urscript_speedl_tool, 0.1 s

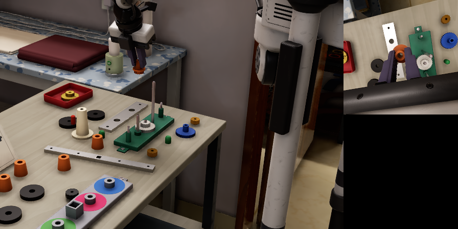R -69 537 1466, 17 92 35, 89 1 -45, 15. Base. Camera 716, 2 43 90, 100 -4 0

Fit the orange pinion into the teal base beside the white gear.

speedl(in_tool([-0.010, 0.130, -0.079, 0.00, 0.00, 0.00]), a=5)
rq_move(255)
set_base([0.000, 0.000, 0.00])
